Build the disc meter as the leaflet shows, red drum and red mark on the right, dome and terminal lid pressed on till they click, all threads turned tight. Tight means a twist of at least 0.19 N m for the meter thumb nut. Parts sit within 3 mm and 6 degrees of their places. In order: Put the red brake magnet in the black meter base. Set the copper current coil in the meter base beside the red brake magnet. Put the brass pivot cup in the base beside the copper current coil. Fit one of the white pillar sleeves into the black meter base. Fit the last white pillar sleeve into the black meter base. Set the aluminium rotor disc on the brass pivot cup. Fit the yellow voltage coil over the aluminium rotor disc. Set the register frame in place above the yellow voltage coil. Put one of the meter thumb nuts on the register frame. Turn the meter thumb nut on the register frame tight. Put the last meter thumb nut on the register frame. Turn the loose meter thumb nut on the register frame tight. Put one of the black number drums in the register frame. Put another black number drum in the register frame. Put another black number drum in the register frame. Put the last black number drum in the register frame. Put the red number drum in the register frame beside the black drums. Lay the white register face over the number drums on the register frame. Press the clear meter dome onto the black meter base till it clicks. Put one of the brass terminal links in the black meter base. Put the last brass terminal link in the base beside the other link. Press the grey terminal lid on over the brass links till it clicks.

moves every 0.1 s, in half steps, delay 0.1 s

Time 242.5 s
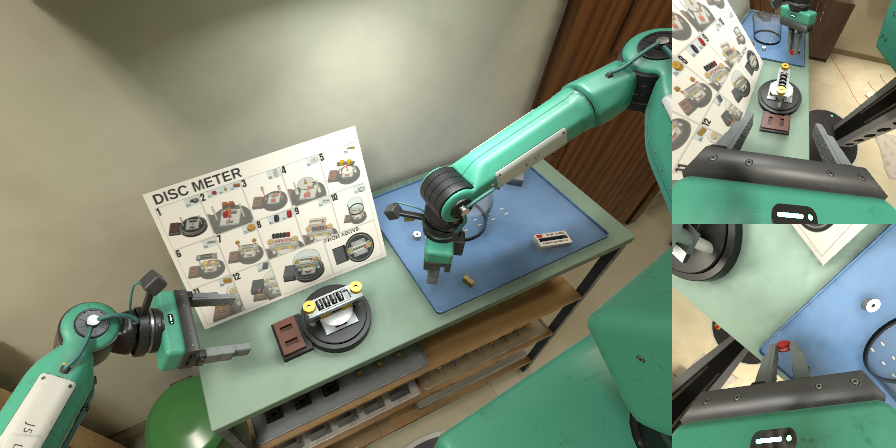C550 R533675362497600491518509598019e617592398 L447653326575557535542500409088e404610215

R436436479504472499500
R428458478504470499500
R427474476506470500500
R428484475504468502500e417490487
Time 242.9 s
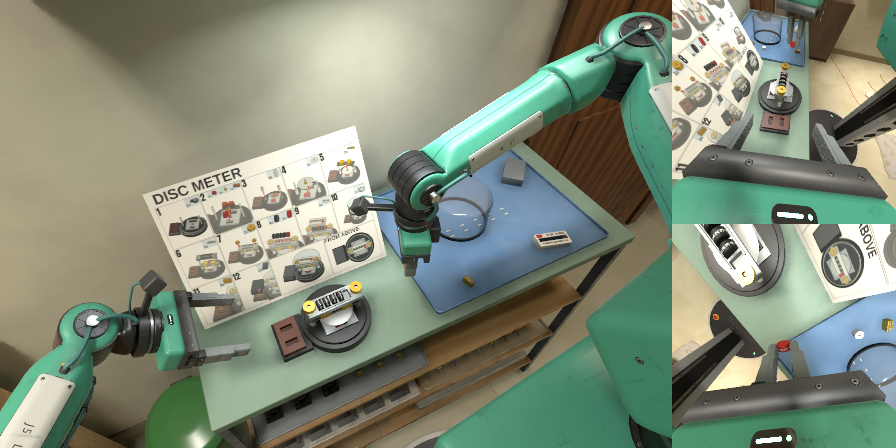C550 R519663358500600494498506600019e604584396 L447653326575557535542500409088e404610215

R428484475504468502500
R428484475505468503500
R427484476505468503500
R431494478505470503500
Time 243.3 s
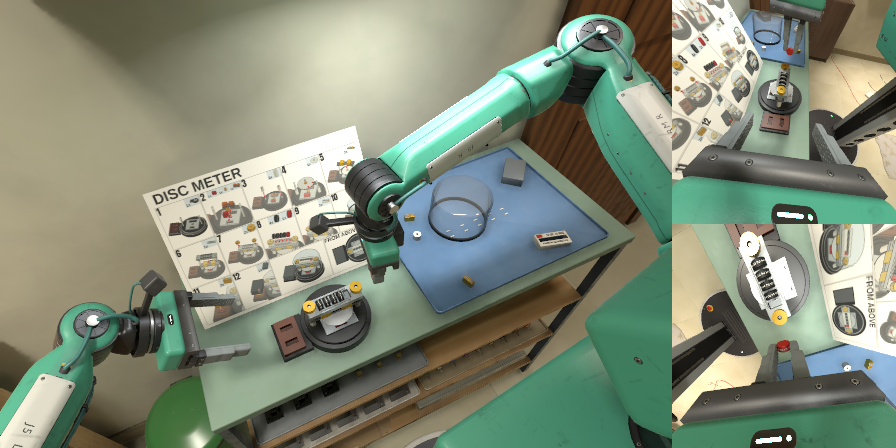C550 R502660352500600498474502597019e586582393 L447653326575557535542500409088e404610215

R439506479504474502500
R461522486503484503500
R486532493501494502500
R502524499501498502500
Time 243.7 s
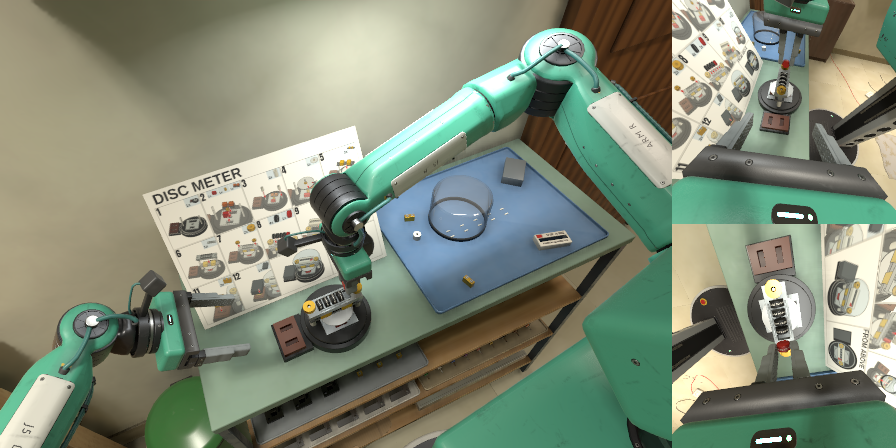C550 R491663349499600500459500591019e573585389 L447653326575557535542500409088e404610215

R503508500
R503500500
hold
hold
R503502500
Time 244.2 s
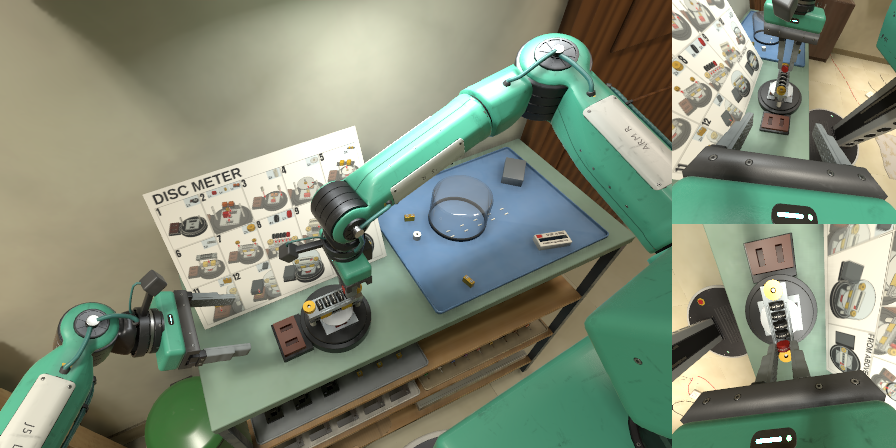C550 R491665349499600501459499591019e572586389 L447653326575557535542500409088e404610215

R503506500
R503506500
R503504500
R503504497
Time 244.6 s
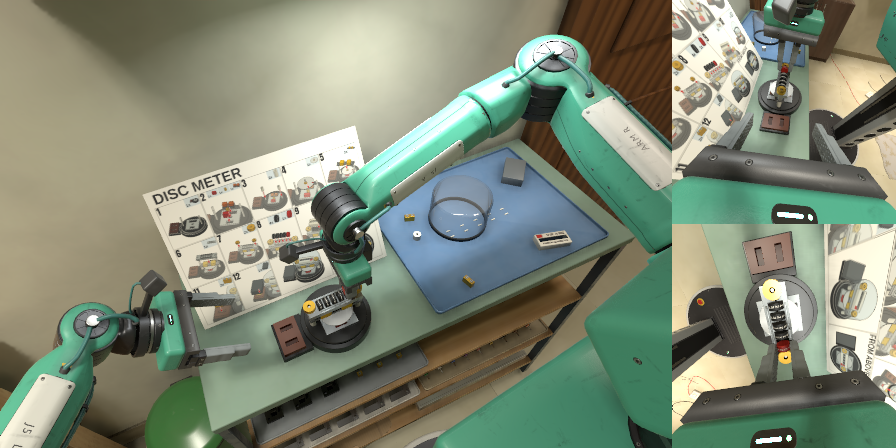C550 R491666349499600501459499591019e572587389 L447653326575557535542500409088e404610215

R503506497
R503506500
R503504500
hold
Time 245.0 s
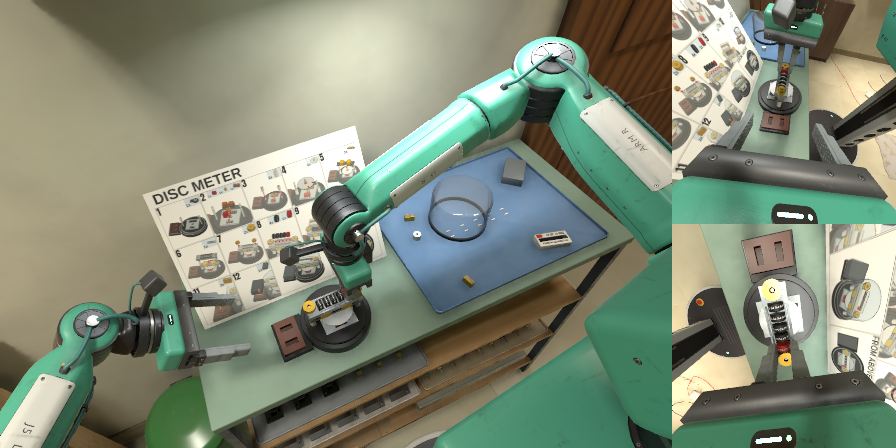C550 R491668349499600501459499591019e572588389 L447653326575557535542500409088e404610215

hold
hold
R503498500500500500510
R503498500500500500506
hold
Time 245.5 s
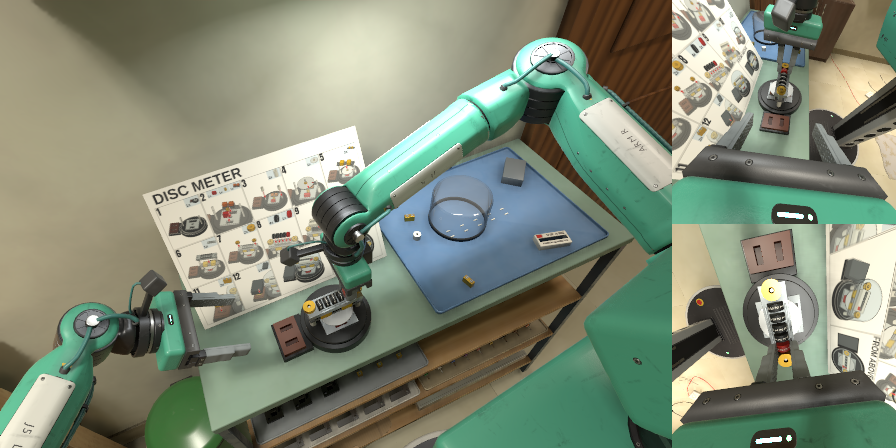C550 R491668349499600500459499591025e572588389 L447653326575557535542500409088e404610215

hold
R503488497
R504468499
R524458506500502500521
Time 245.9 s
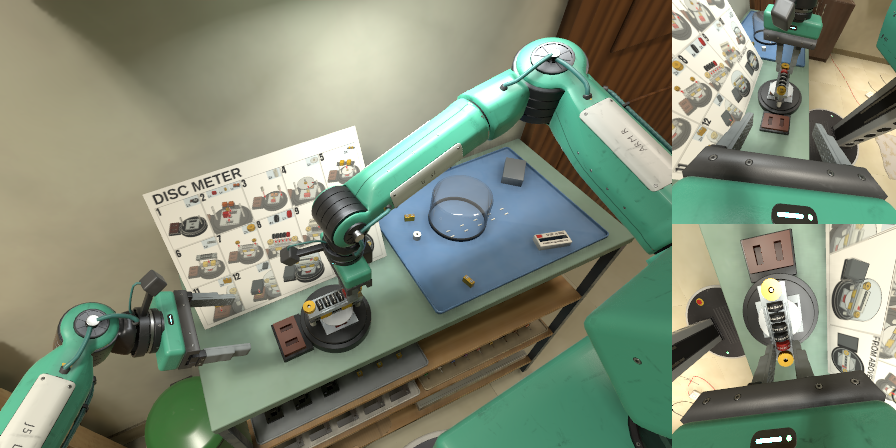C550 R491667349499600500459499591025e572588389 L447653326575557535542500409088e404610215

R555462518500504500500e557472514
R586478529500506500500e583480523
R601498534500508500500e597494527
R607514534500508500500e600504524
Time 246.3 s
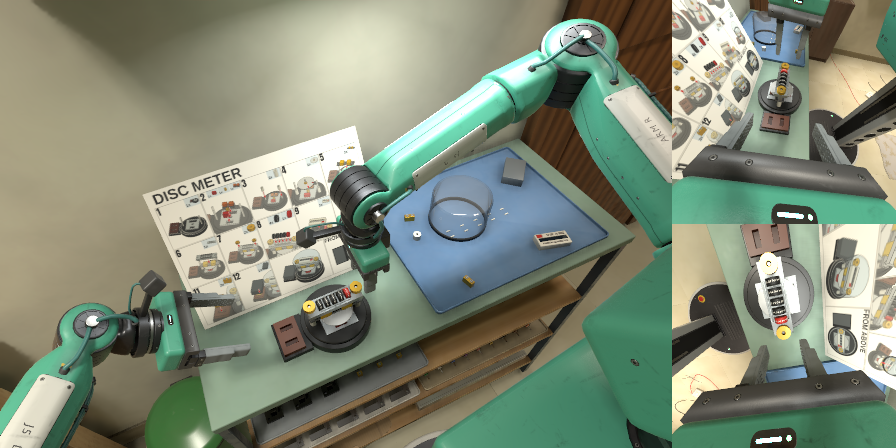C550 R501660352499600501462499592046e583583392 L447653326575557535542500409088e404610215

R607518534499508498500e604508519
R604516534499508498500e608512515
R605516536500506500500e610514508
R607518534500506500500e611512499
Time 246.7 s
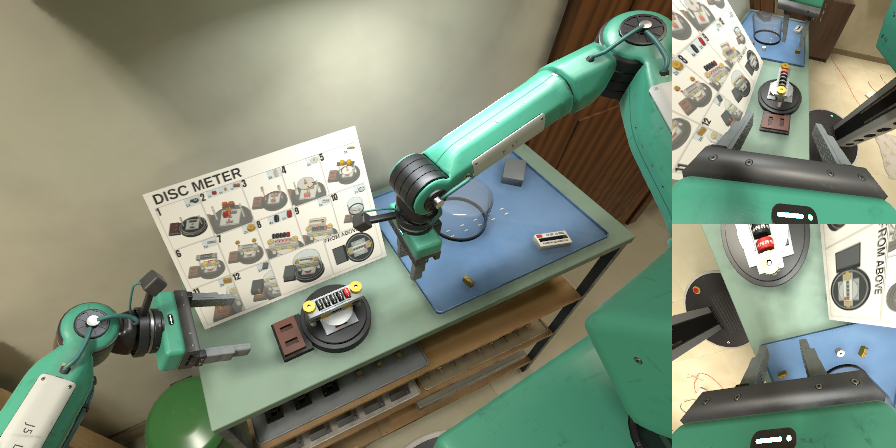C550 R523664360499600500467500594046e607584396 L447653326575557535542500409088e404611215

R607518534500508500500e615518492
R605516536502508499500
R605516536500508497500
R604516534499508498500
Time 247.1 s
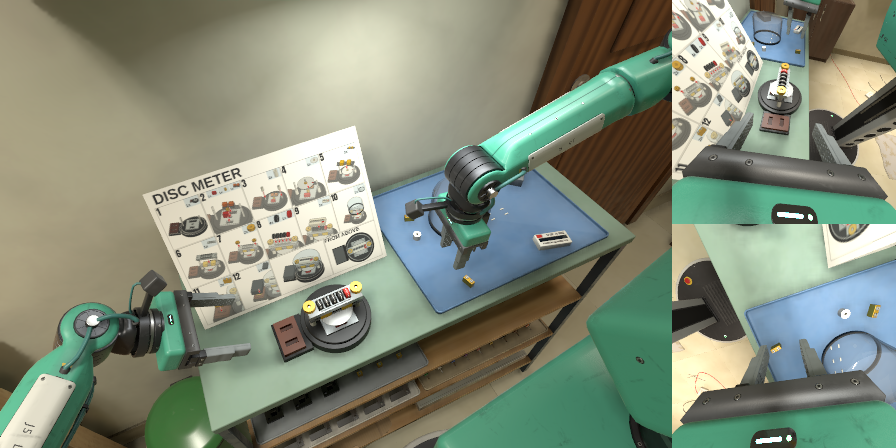C550 R546668368498600501472499596046e632587395 L447653326575557535542500409088e404610214

R605518536500508500500e621528459
R607518534502506499500e618528450
R604516534502506499500e612532443
R604516534500508500500e608538432
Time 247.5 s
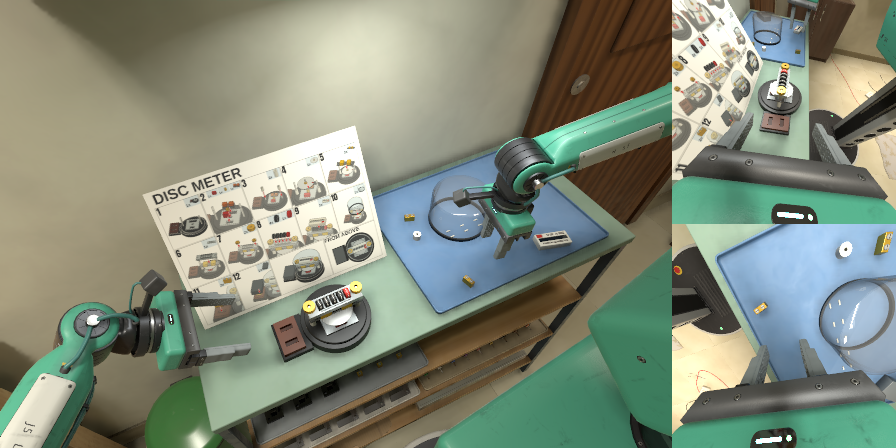C550 R568672376499600501478499597046e659594386 L447653326575557535542500409088e404610215

R602516535500508500500
R602518535502508499500
R602516535500508497500
R590514530500506497500
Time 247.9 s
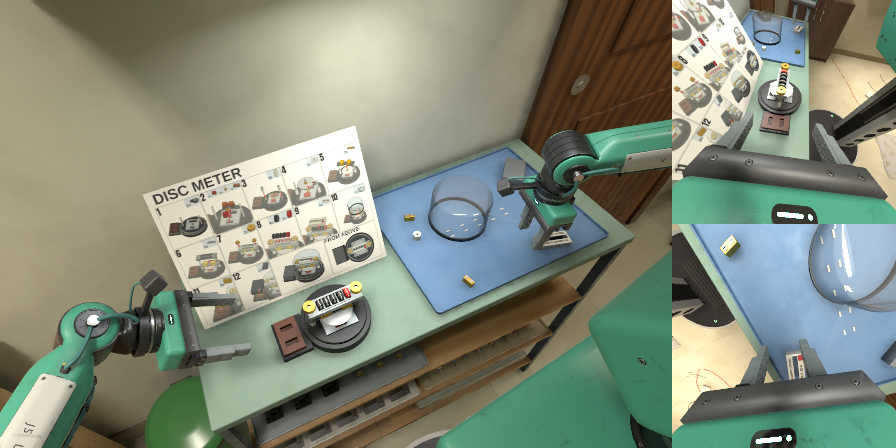C550 R590675384498600501483499599046e682603370 L447653326575557535542500409088e404611215

R568510523500504500500
R542506514502504499500
R515502505502502499500
hold
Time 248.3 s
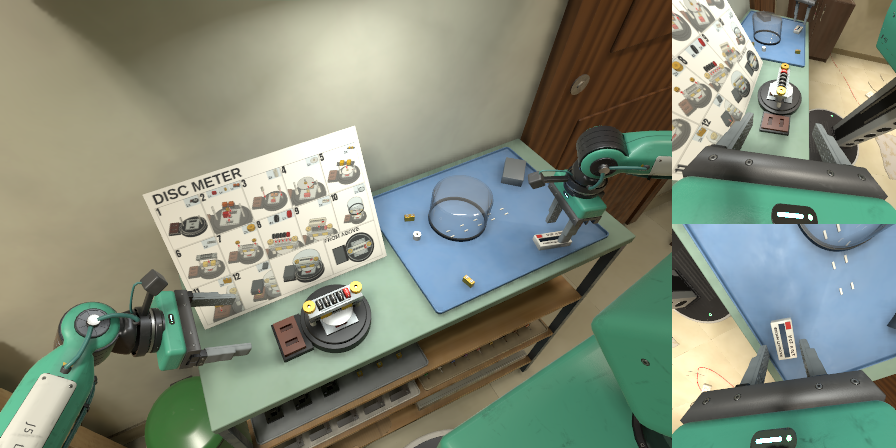C550 R606678389499600501487499599046e693610357 L448653326575557535542500409088e404611215

hold
hold
hold
hold
R499498498
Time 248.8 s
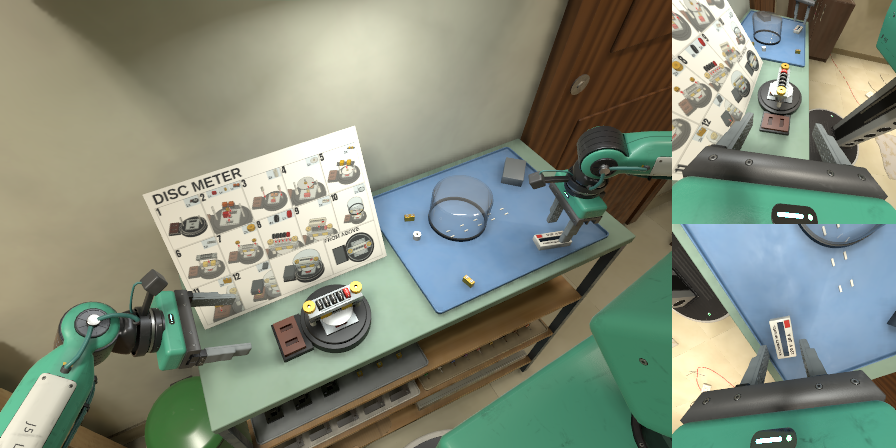C550 R606678389499600501487499599046e693610357 L448653326575557535542500409088e404611215

hold
R500498497
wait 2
R502504499
R502510499
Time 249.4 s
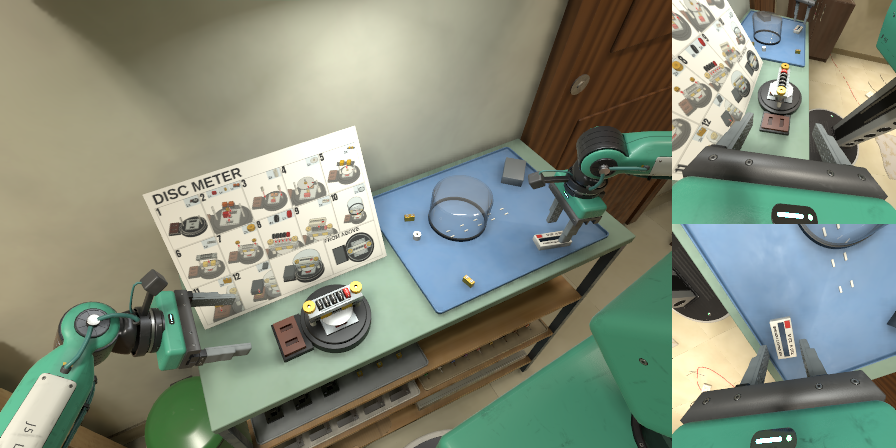C550 R605678389499600501487499599046e693610357 L447653326575557535542500409088e404611215

R502514499
R502514499
R502516499
R500520497
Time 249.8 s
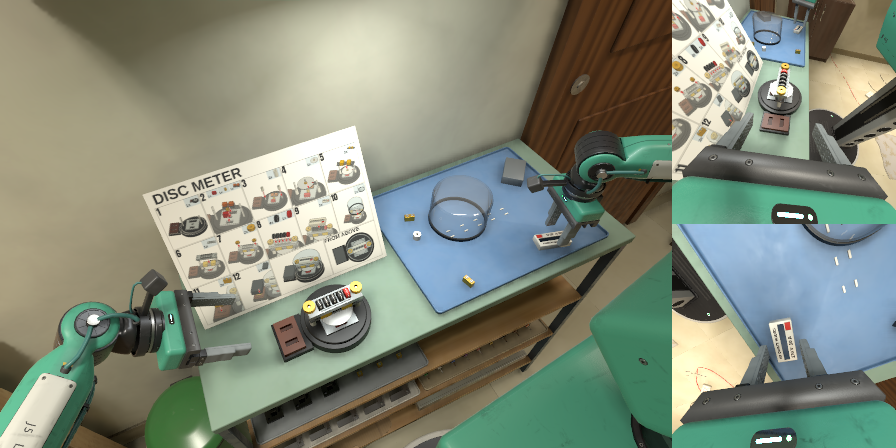C550 R606681389499600501487499599046e693611357 L447653326575557535542500409088e404611215

R500522497
R502520499
R502514499
R502506499
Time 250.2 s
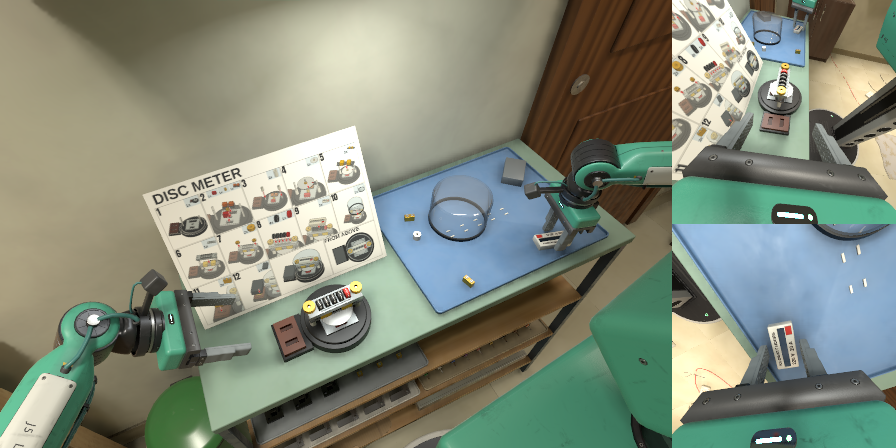C550 R606686389499600501487499599046e692611358 L447653326575557535542500409088e404611215

hold
hold
R502498499500500500460
R502500499500500500460
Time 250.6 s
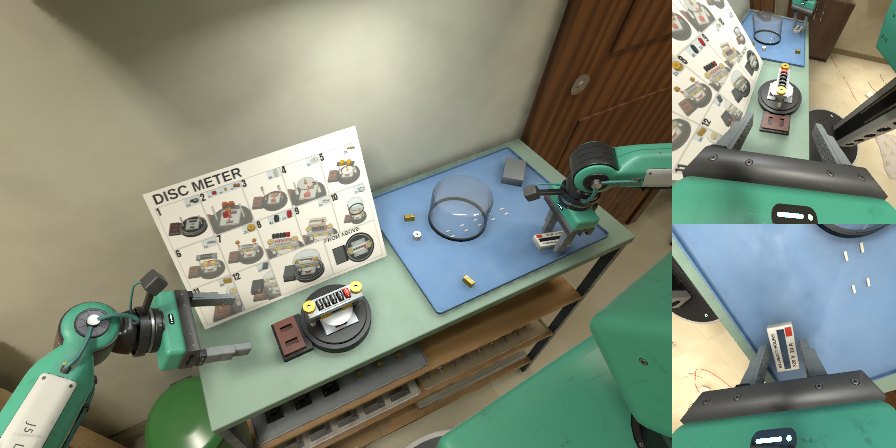C550 R606687389499600501487499599046e692611358 L447653326575557535542500409088e404611215

R502500499500500500466
hold
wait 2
R499478498
R493460495500504500500
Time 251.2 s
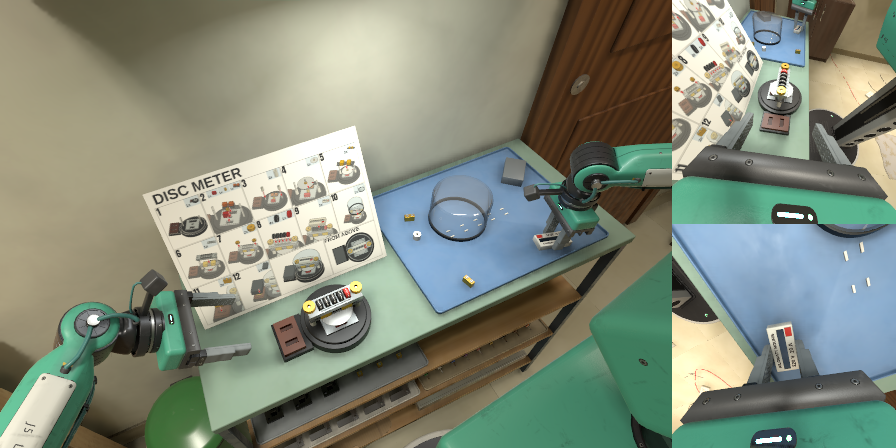C550 R606687389499600501487499599033e692611358 L447653326575557535542500409088e404611215

R475460490500516500500
R456472483500530500500
R445480479500536500500
R445486479502538499500
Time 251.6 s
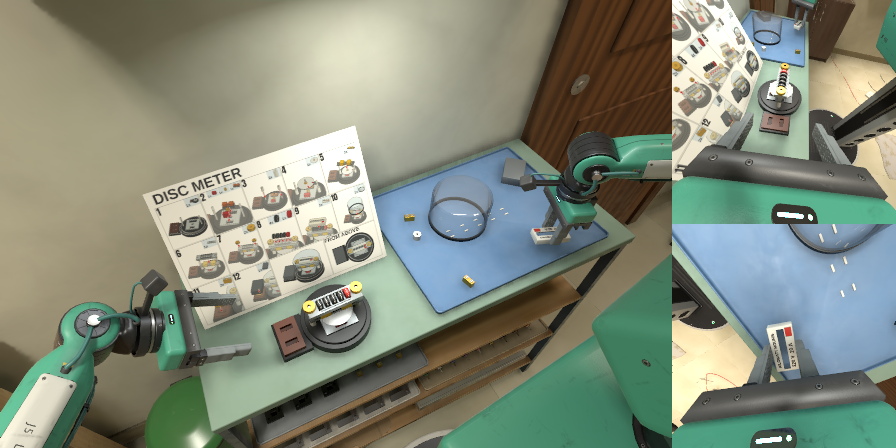C550 R600680387499600501499499600033e689609362 L448653326575557535542500409088e404611215

R446488478500538500500
R445486476500538500500
R446486478500538500500
R445486479500538500500e443474547
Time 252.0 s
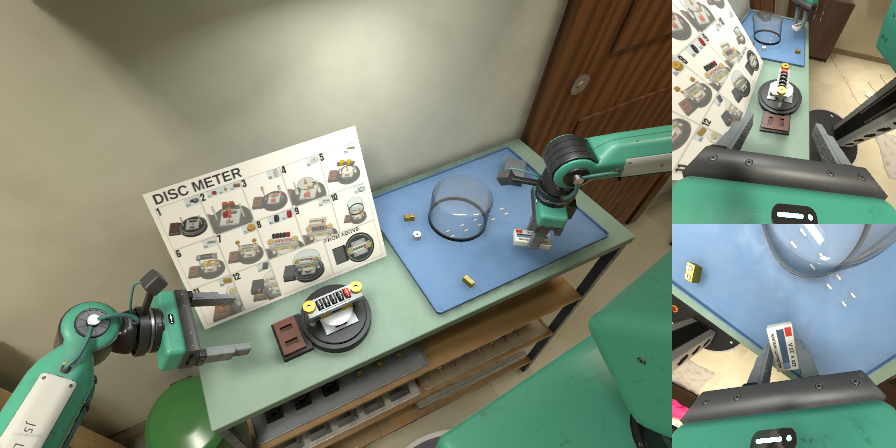C550 R588677383500600501527499596033e679605372 L447653326575557535542500409088e404611215

R445486479500538500500e439474545
R445486479500538500500e442478543
R446488478500538500500e439482540
R448488479500538500500e436482537
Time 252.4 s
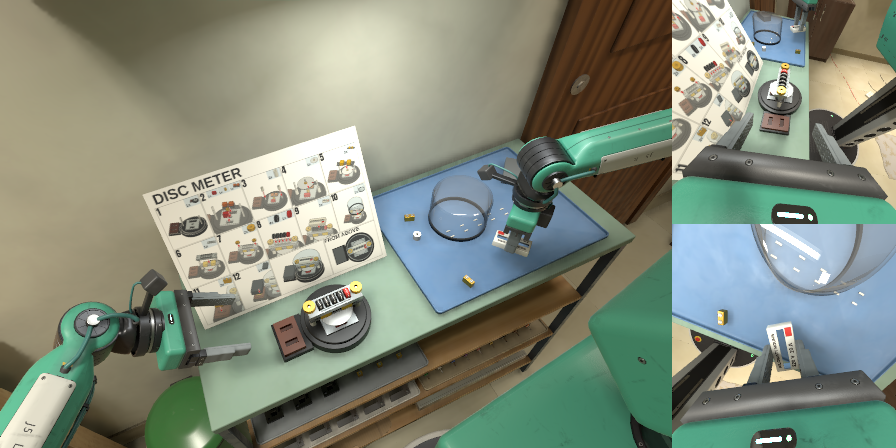C550 R576674378501600501553499585033e667600382 L447653326575557535542500409088e404610215

R446486478501538502500e438480533
R445486479501538502500
R445486479500538500500
R445488479500538500500
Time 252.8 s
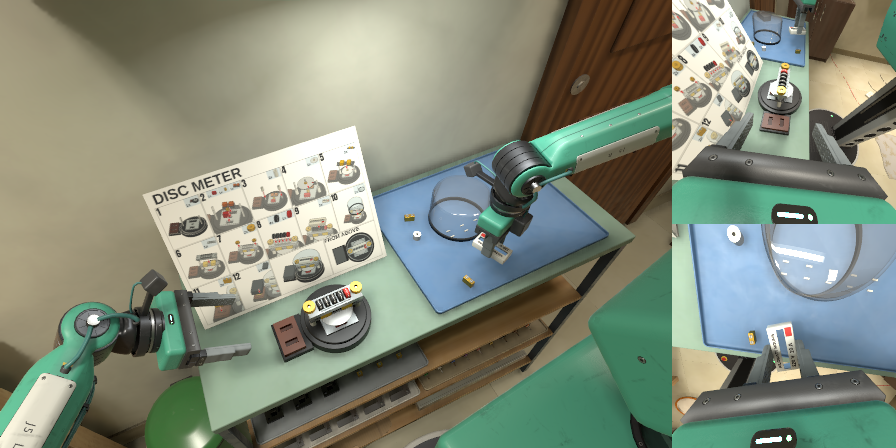C550 R564672374501600501575499567033e653595389 L447653326575557535542500409088e404610215

R445488479500538500500
R448486479500536500500
R448486479501538502500e434482515
R446488478500538503500e434482512
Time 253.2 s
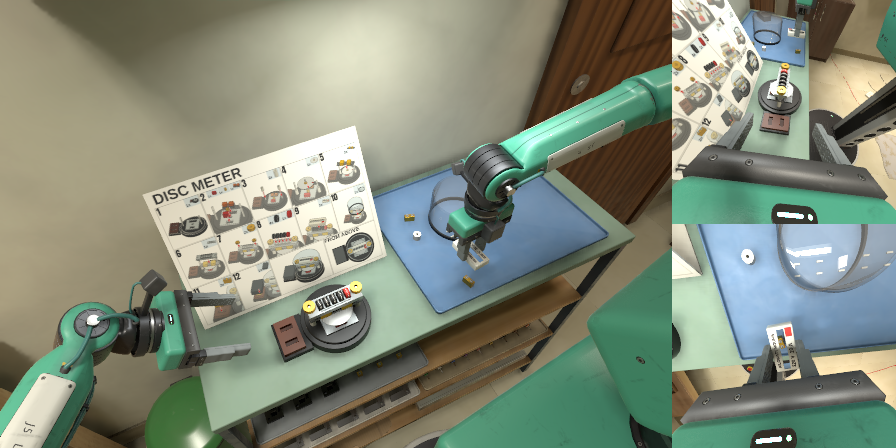C550 R552669370501600500590499543033e638593394 L447653326575557535542500409088e404610215

R446488478498538501500
R445486479500538500500
R446486481500538500500
R446486481501536502500
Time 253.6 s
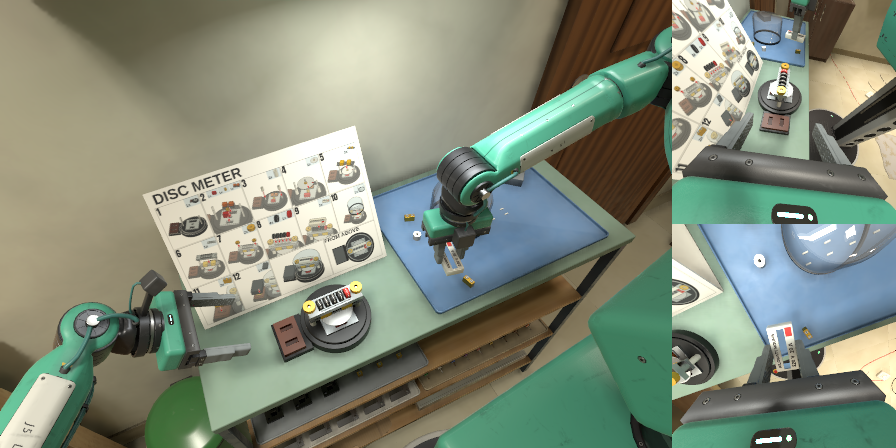C550 R540667365501600500599499516033e624589397 L447653326575557535542500409088e404610215

R446488478501536502500
R446488478501538502500
R448486479500538500500e437484494
R448486479500538500500e441482493
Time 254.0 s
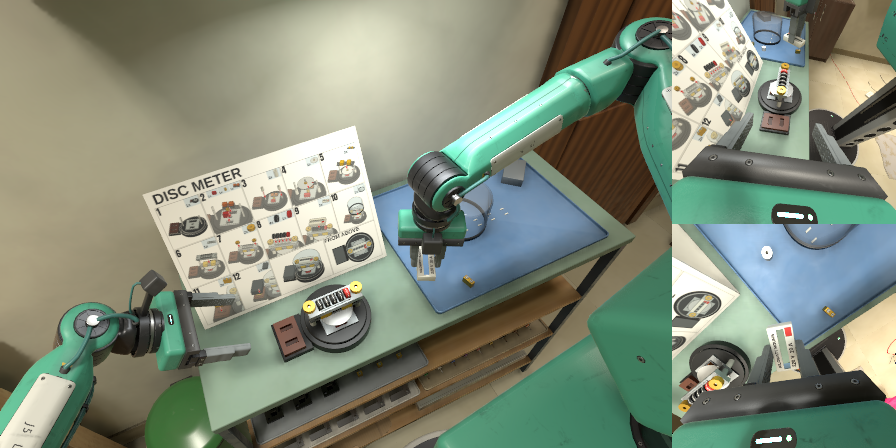C550 R527664361500600500599500488033e610587397 L447653326575557535542500409088e404610215

R446486481501538502500e440486492
R446486481501538502500e441488490
R446488478498538501500
R446488478498536501500
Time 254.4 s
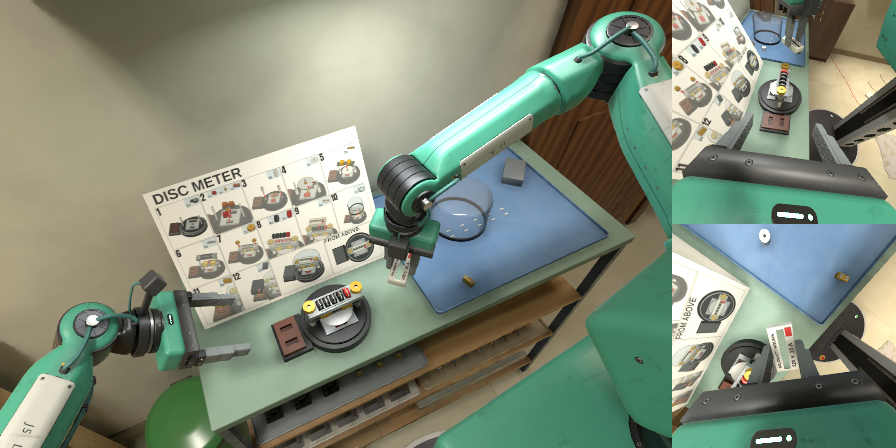C550 R515661357500600500592500460033e597583395 L447653326575557535542500409088e404610215

R448486479501536502500
R446486481501538502500
R445486479501538502500
R448486479501536502500
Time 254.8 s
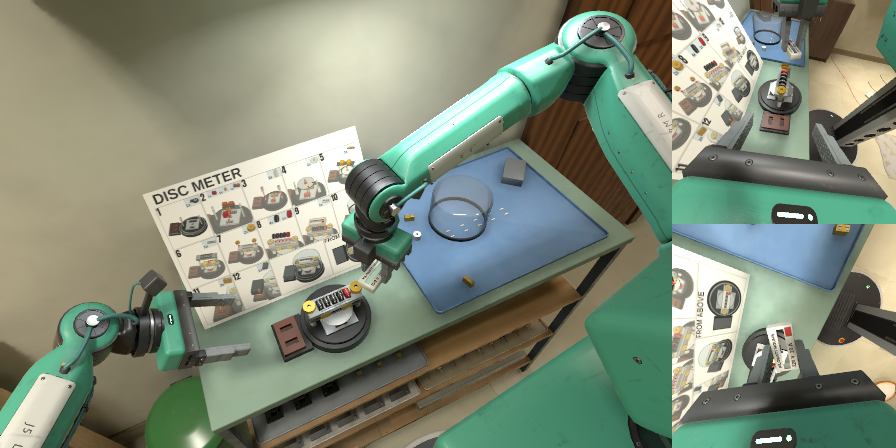C550 R503659352500600500577500436033e585581392 L447653326575557535542500409088e404610215

R452486481501534502500e447478472
R456488480500532500500e446426447
R455494478500532500500e432370400
R450500480500536500500e422364371
